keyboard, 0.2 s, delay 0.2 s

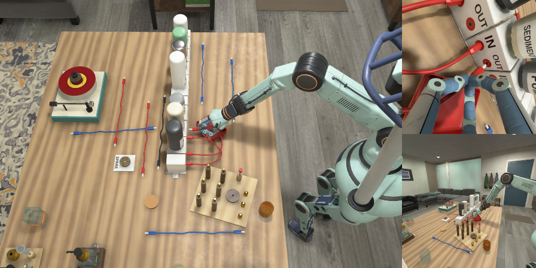R -3 1418 845, -69 72 -4, -42 -35 83, 0, tips 0 -7 145, 4 3 142, -7 6 146. Base. Camera 1469, 0 87 50, 100 0 0

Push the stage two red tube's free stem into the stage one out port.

> a4 f2 w2
